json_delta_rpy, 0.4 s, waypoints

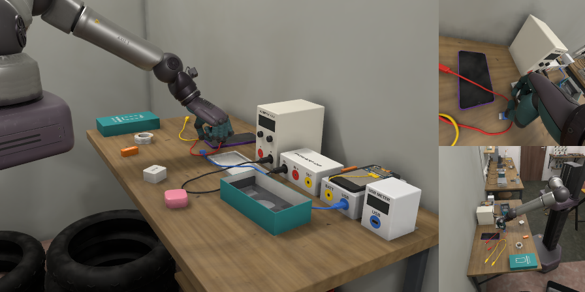R 593 44 29, 8 5 -100, 46 -89 -1, 3, tips 18 33 105, 18 59 107, 6 44 73, -10 40 66, -21 39 59. Base. Camera -146 -692 408, 67 65 -35, 70 -72 0

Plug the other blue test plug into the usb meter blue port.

{"arm": {"position": {"x": 11.6, "y": -1.1, "z": -32.6}, "rotation": {"roll": -0.7, "pitch": 0.5, "yaw": -10.1}, "grip": 0.06, "thumb": {"thumb_x": 0.0, "thumb_y": -1.4, "thumb_z": 1.6}, "index": {"index_x": -0.2, "index_y": 2.6, "index_z": 1.4}, "middle": {"middle_x": 0.0, "middle_y": -0.4, "middle_z": 1.0}, "ring": {"ring_x": -0.1, "ring_y": -0.2, "ring_z": 0.3}, "little": {"little_x": 0.2, "little_y": 0.1, "little_z": 0.8}}, "base": {"forward": 0.1, "left": -0.1, "turn_left": 0.0}}
